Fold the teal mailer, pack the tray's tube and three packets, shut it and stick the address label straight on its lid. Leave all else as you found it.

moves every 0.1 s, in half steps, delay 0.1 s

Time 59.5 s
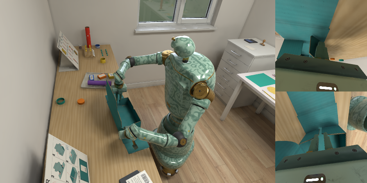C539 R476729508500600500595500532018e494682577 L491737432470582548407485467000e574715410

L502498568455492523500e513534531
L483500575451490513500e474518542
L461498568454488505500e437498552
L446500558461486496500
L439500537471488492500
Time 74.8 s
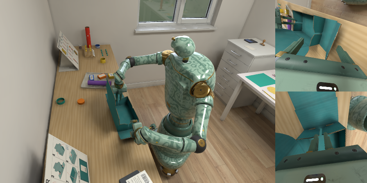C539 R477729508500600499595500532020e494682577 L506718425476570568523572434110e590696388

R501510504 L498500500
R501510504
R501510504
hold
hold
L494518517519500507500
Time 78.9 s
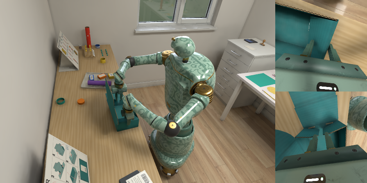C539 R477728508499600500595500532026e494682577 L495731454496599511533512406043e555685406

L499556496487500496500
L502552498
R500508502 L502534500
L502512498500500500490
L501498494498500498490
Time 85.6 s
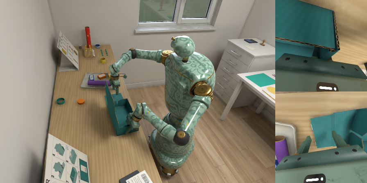C539 R468733536503600493543493410070e499675603 L493741439457589485533501406010e569695398

hold
hold
R499500496
R501498494
hold
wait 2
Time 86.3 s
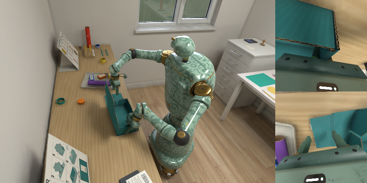C539 R468733536503600493543493410070e499675603 L494741439457589485533501406010e570695398

R488526498500498500500 L501518496496502503490
R479550495500494500500
R481554495
R489542496500496500500 L502518498498502502500
R495530497
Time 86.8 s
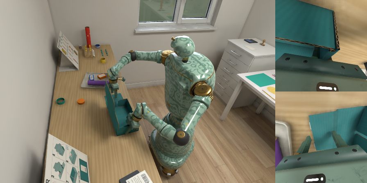C539 R464742535504600494546493411070e499680600 L493741439457589485533500406009e569695398

R499520496 L500516498
R499510496
hold
R500504498500500500500
hold
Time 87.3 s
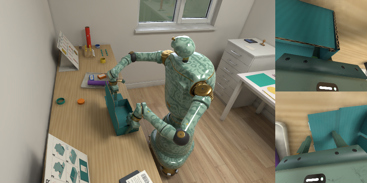C539 R464745535503600494546493412070e499682599 L493741439457589485533500406009e569695398

R501504496
R504502489
R505500481
R505498481
R503496490496500503500
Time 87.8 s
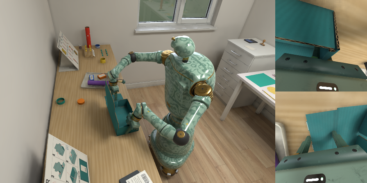C539 R465745533503600495546494411071e499682598 L493741439457589485533500406009e569695398

R503490490488504518500 L500516500
R502484488481508533500
R502482486478512540500
R500480484478518540500
R497474482477526536500
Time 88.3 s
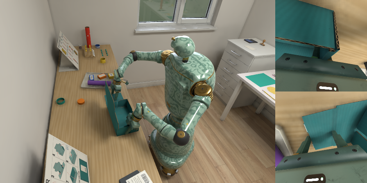C539 R464742532479597485541495409071e502682606 L494741439457589485533500406009e569695398

R499466478478530529500
R500456476485528520500
R504446471489520510496
R509444466490510497500
R511450468488500490480
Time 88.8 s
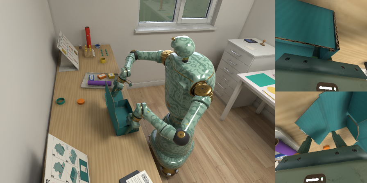C539 R464732528456588481521490403068e503682609 L494741439457589485533500406009e569695398

R509468480488492475500
R507484493486484462482
R504494501487480455500
R503500506489476455481
R499504506494474456500
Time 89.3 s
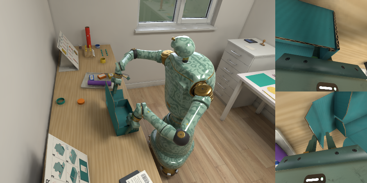C539 R466726525485594469526474407017e502678608 L494741439457589485533500406009e569695398

R497506508496476458488
R499504506498484474500
R502502500505494491500
R506500489525500504500
R511498476544500512500
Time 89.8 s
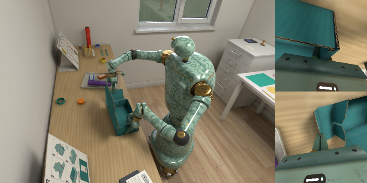C539 R466727526510594468531466411002e500678604 L494741439457589485533500406009e569695398

R512498470553500517500
R511500468553500518500
R511502468553500518500
R509506466554498520500
R509510466554498520500
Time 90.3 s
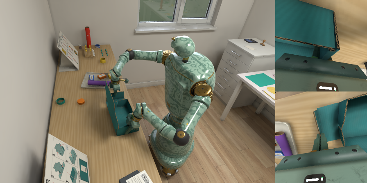C539 R469726519495599516533517407002e493668582 L494741439457589485533500405009e569695398

R510506470547500519500
R508482475526500512500
R507458477
R506448475494498501500
R510448468e506470487
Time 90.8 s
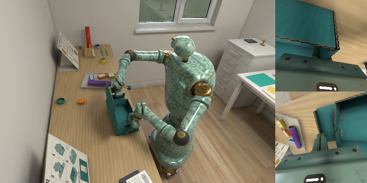C539 R471722513487590542530544415002e493659559 L494741439457589485533500406009e569695398

R512454460494498501500e507476479
R514460458494500501540e508480475
R510476470494500501540
R504490487496498503540
R500500498498498502533
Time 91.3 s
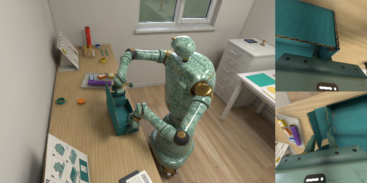C539 R473713505487591539530541414042e495653554 L494741439457589485533500405009e569694398

hold
hold
R498500502496500499514
R492492517476500489500
R487482536453500481513
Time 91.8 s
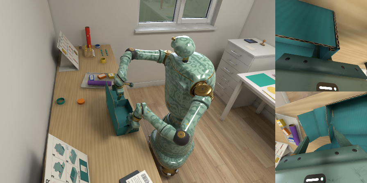C539 R473713505487593536531538413084e495653555 L494741439457589485532500405009e569694398

R483478549438500477500
R480478554436500477509
R476482560436500477500
R475488564436500477504
R478504560436500475500
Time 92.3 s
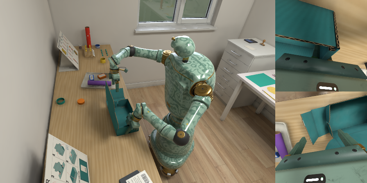C539 R468707519506598482533481408110e494663589 L494741439457589485532500405009e569694398

R484526545438498477500
R492558517438498477500
R499576496440500478500
R501556492461502485500
R501522496
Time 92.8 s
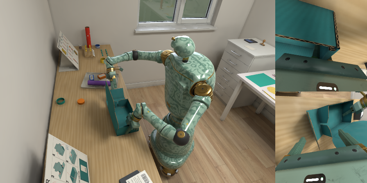C539 R466719526524571434524430433110e505683610 L494741439458589485532500405009e569694398

L500516500
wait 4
R500500500
hold
hold
R508518483483500494500
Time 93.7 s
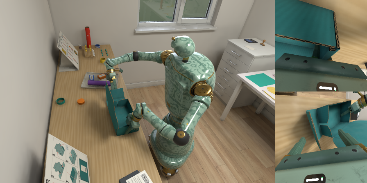C539 R466720525524570432523428434110e506685611 L493741439457589485532500405009e569694398

R517536463468500489500
R520546455461502485500
R520540455464502487500
R517524461477502493500
R511504468492500497500
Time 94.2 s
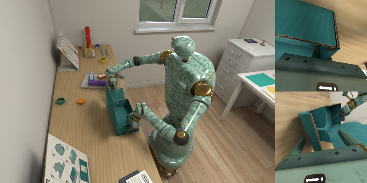C539 R470728516529547416515412456110e509696609 L493741439457589485532500405009e569694398

R510480470
R510466472502500500500
R510460470502500502500
R511462468502500502500
R513468462502500502500
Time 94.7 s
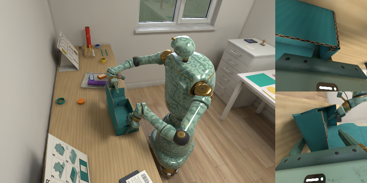C539 R473722509529547416515412456110e508697606 L493741439457589486532500405009e569694398

R514474458
R517482453498500498500
R516494455493500497476
R509512476
R500522500498500498471
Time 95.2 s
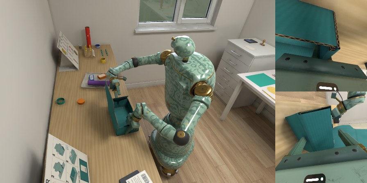C539 R477718498529546416515411457093e505696601 L493741439458589485533500405009e569694398

R499518504
R498510500502500502497
R501508496517500508500
R503512492534500513497
R503516490545500516500
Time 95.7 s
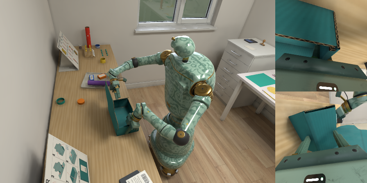C539 R477721499528553420517415450074e505696601 L493741439457589485533500405009e569694398

R503516490547500515496
R501516492545502516500
R501516494545502516496
R501518496547500515500
R501518496547500515496
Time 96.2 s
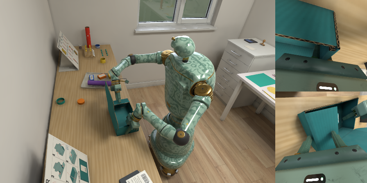C539 R477726497518584448527446421066e497684592 L493741439458589485533500405009e569694398

R500518498545500518500
R500516498543500516500
R498510498528500510500
hold
hold
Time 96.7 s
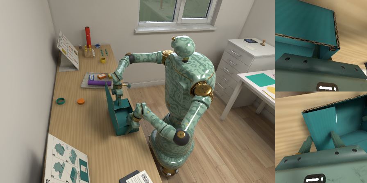C539 R477729496507597479532478408062e493675578 L494741439458589485533500405009e569694398

hold
hold
R499518504515500506490
R497536508530500510480
R497546508530500510500
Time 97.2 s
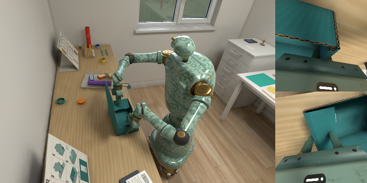C539 R476731498504599486532485406045e493674576 L494741439458589485533500406009e569694398

R499556504523498507497
R499560504513500504500
R498556502
R498534502500500502500
R498512502500500502482
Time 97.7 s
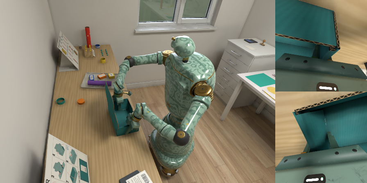C539 R476744499500600500533500406040e493677568 L494741439458589485533500405009e569694398

R497498505502500502500
R499496506504500499490
R497494508506500501490
R497494510506500501490
R497496507504500501490
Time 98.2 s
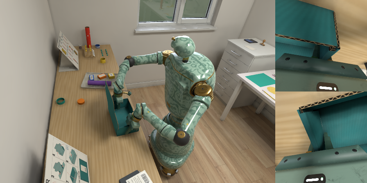C539 R476743501499600502533502406017e493677569 L494741439457589486532500405009e569694398

R498498502504500501492
hold
R502500498502500502495
R502500498502500502495
R500500498504500501500
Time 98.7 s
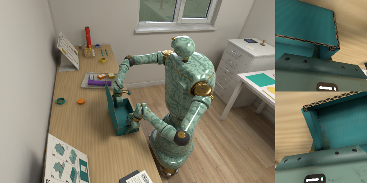C539 R475743502499600502533502406009e493677570 L494741439457589486532500405009e570694397

R500498498508500503500
R500498498511500504500
R500500500513500506500
R502502498508500503500
R502506498498500500500
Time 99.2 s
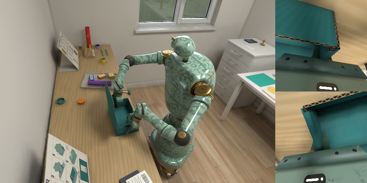C539 R475743502499600504533504406009e493676569 L494741439457589487532501405009e570694397

R501506496492500497500
hold
hold
hold
hold
R493498495491500522507
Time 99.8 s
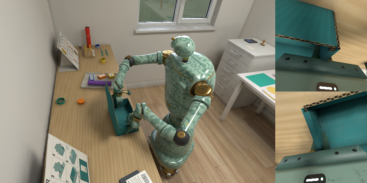C539 R475744502500600501533501406009e493677570 L494741439457589485533500405009e569694398

R485498494482500545500
R483496492476500558507
R485496492478498558500
R491504493484498543507
R497514494490496526500
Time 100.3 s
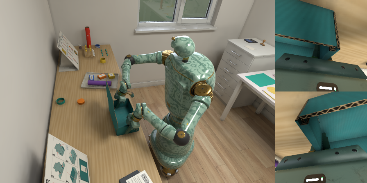C539 R472743502466594489532501405010e494679578 L493741439457589486531500405009e570694398

R501522496
R503526495496496511500
R503528495
R506530497
R506524497
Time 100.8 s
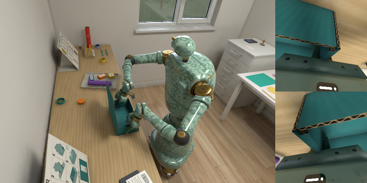C539 R471743501459590487532500405010e494680579 L494741439457589486531500405009e569694398

R506516497
R506514497
hold
hold
R506514497496496511516 L500516498499496504517
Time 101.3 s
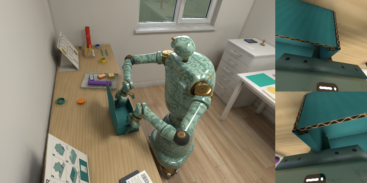C539 R471743501459590487532500405010e494680579 L494741439457589486531500405009e569695398

hold
hold
hold
R508488503500500502500 L502486502500498498500
R519436507503502495500 L507434505503500492500
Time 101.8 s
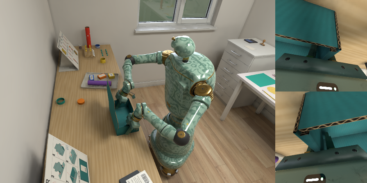C539 R471742501458590485533500406026e494680580 L494741439457589486532500405026e569695398

R520384515503504492500 L510384503506502485500
R522366529504506485500 L521366493506502475500
R508394557506510485509 L529390463511502462500
R486440595504514489500 L537426422517500449500
R470476626503518492514 L556454399517500453505
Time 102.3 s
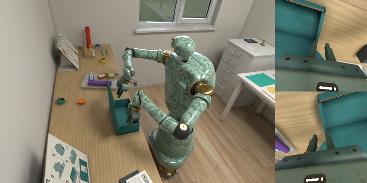C539 R475717510467594490528500404035e493664585 L498715434478597492531499405026e565678395

R466490638501518492500 L578460400510498474500
R466492640501518494507 L596460409501498494504
R466492640503518493500 L605458414497498507500
R466494638503520493507 L607460418496498511505
R464496639503520493500 L607460420496498513500
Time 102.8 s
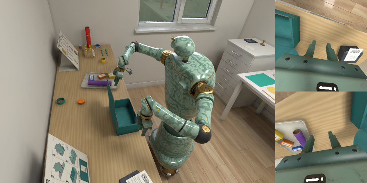C539 R466715544472596496512500401055e504663612 L520704410489599497532500405040e585667383

R464496639503518493507 L586468439497498510500
R464494639503518493500 L544482469
R462496639501520494507 L511496492
R463498637501520494500 L500502500500500498500
R473496607501514496500
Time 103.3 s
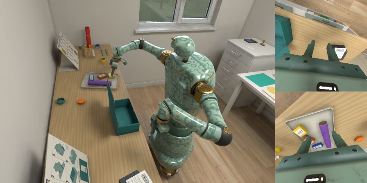C539 R456714580478597501495500400069e518664630 L534699400483598495533500406040e608665379

R488494554502506498500
hold
R500500498
hold
hold
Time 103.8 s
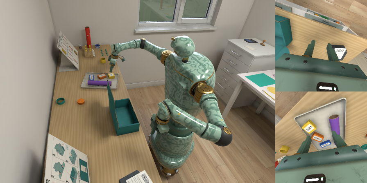C539 R454713591480598503491501400069e522664633 L534699400484599494533500406040e608665379

hold
L502498498
hold
hold
hold
B501500501
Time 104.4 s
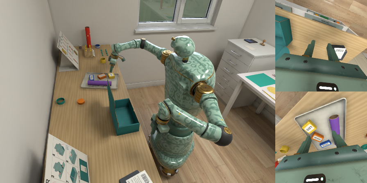C539 R454713591479598503491501400069e522664633 L534699400484599494533500406040e608665379

B506498505
B512496511
L498502500 B517494516
B520493519
B522493520
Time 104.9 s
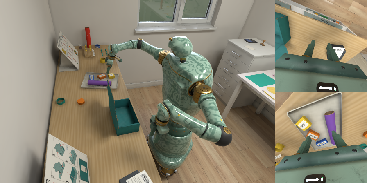C539 R446713585479598502494501400069e514664630 L533699397484599494536500407040e608665379

B522493520
B520494517
B515495514
B509497509
hold
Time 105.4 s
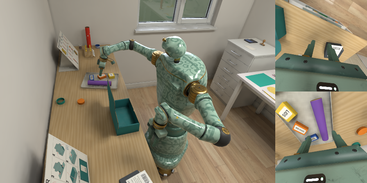C539 R432713574479598501500501400069e497664623 L530700392485599493542500409040e606665379

hold
hold
hold
hold
hold
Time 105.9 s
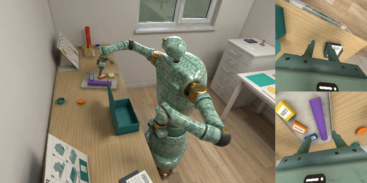C539 R432713574479598501501501400069e495664623 L530699392484599493542500409040e606665379

R496530501500500486497
R490564499498500472500
R486582498498502470497
R490580499499502478500
R496578501500500488497
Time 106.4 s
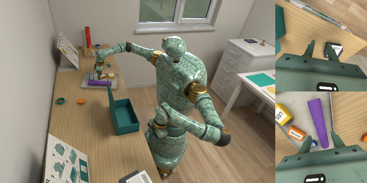C539 R429726573496600500500500400063e490667617 L530699392485599493542500409040e606665379

R500576500
R500560500500500500497
R500540500
R500520500500500500497
hold
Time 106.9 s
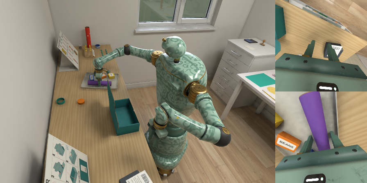C539 R429742574500600500500500400054e488672613 L530699392484599493542500409040e606665379

R502500500498500500497
hold
R502498502500500500497
hold
R500498500500500500497
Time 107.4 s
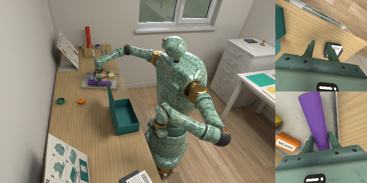C539 R429742574500600500500500400048e488673614 L531699392484599493542500409040e606665379

hold
R500500500500500500497
hold
R500500500500500500497
hold
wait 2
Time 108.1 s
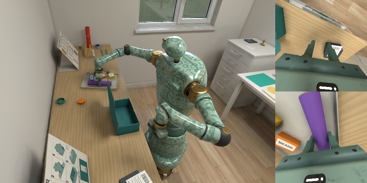C539 R429742574500600500500500400043e488673613 L531699392484599493542500409040e606665379

hold
R502470502501500504500
R506438501501498508500
R516400496501494520500
R527384488502484530500
R539402476501462524500
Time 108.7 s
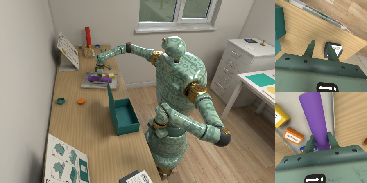C539 R431727573490600500503501400043e491669617 L530699392484599493542500409040e606665379

R549440464504442512500
R552474458506432501500
R550488456508428497500
R550496456509428493500
R550496456509428493500e488494488
